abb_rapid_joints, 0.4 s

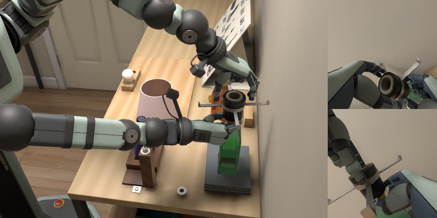R joints 89 -17 47 45 -8 23 30, 662 243 987, 25 95 -20, 97 -25 -1, 14, tips 13 21 104, 13 58 105, 5 38 53, -8 36 47. L joints 135 0 7 74 27 -25 14, 662 249 1052, 1 -1 -100, -86 -50 -1, 67, tips 12 0 105, 20 -79 106, 5 -79 106, -8 -34 54. Torso joints 726. Base. Camera 829 -373 1545, -38 67 -64, 89 46 -5
T_ROB_R: MoveAbsJ [89.3,-17.2,47.0,44.6,-7.7,23.3,29.6], vmax, fine, tool0;
T_ROB_R: g_MoveTo 14.0;
T_ROB_R: Set_thumb [12.7,21.3,104.1];
T_ROB_R: Set_index [12.8,58.0,104.8];
T_ROB_R: Set_middle [5.5,37.8,52.9];
T_ROB_R: Set_ring [-8.2,35.7,47.4];
T_ROB_L: MoveAbsJ [134.6,0.2,7.0,73.7,27.0,-24.9,14.3], vmax, fine, tool0;
T_ROB_L: g_MoveTo 66.7;
T_ROB_L: Set_thumb [12.4,0.5,104.7];
T_ROB_L: Set_index [20.0,-78.8,105.5];
T_ROB_L: Set_middle [4.8,-78.9,105.6];
T_ROB_L: Set_ring [-8.1,-33.8,54.2];
Set_torso [726.1];
Set_base [0.0,0.0,0.0];

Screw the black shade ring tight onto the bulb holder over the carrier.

T_ROB_R: MoveAbsJ [89.3,-17.2,47.0,44.6,-7.5,23.2,29.7], vmax, fine, tool0;
T_ROB_R: g_MoveTo 0.1;
T_ROB_R: Set_thumb [17.2,60.2,84.0];
T_ROB_R: Set_index [20.5,18.9,82.8];
T_ROB_R: Set_middle [5.5,37.8,52.8];
T_ROB_R: Set_ring [-8.2,34.9,48.1];
T_ROB_L: MoveAbsJ [116.1,-15.3,-11.5,41.9,44.0,-61.3,41.0], vmax, fine, tool0;
T_ROB_L: g_MoveTo 67.1;
T_ROB_L: Set_thumb [12.3,0.3,104.7];
T_ROB_L: Set_index [20.0,-79.0,105.5];
T_ROB_L: Set_middle [4.8,-78.8,105.7];
T_ROB_L: Set_ring [-8.1,-34.3,55.0];
